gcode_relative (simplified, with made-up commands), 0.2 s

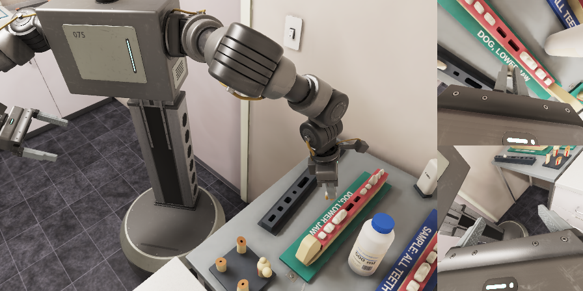R 355 -71 252, -31 79 -52, 95 28 -15, 110. L 290 654 104, 6 29 -96, 100 -7 4, 12. Base. Camera 874 498 764, -72 -18 -66, -20 98 -5

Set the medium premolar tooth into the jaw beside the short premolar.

T2 G91 G1 X-8.9 Y25.7 Z0.6 A-0.7 B0.5 C18.8 S0.0
